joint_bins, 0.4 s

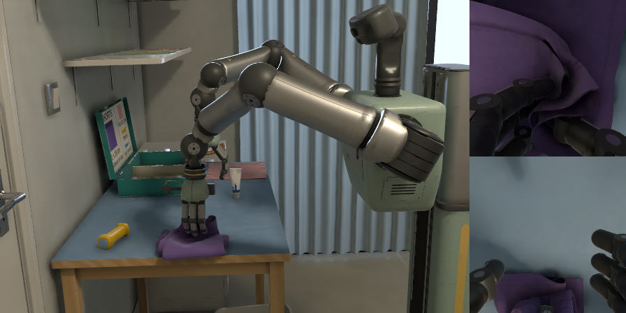R joints 131 36 -124 102 -76 30 -29, 532 -237 936, -1 1 -100, -100 3 1, 79, tips 0 -49 145, 23 47 147, 0 48 146, -23 47 147. L joints 118 -11 -128 76 -58 35 -103, 555 -56 826, 1 7 -100, -18 -98 -7, 1, tips 0 3 142, 23 -3 145, 0 -16 149, -23 -2 144. Torso joints 587. Base. Camera 439 1238 1352, 0 -97 -24, -100 0 -3

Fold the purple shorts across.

128 128 128 128 128 128 128 161 128 128 128 128 128 128 128 128 128 128 128 128 129 129 129 128 126 128 127 0 128 128 128 128 128 128 128 128 128 128 128 128 129 128 128 128
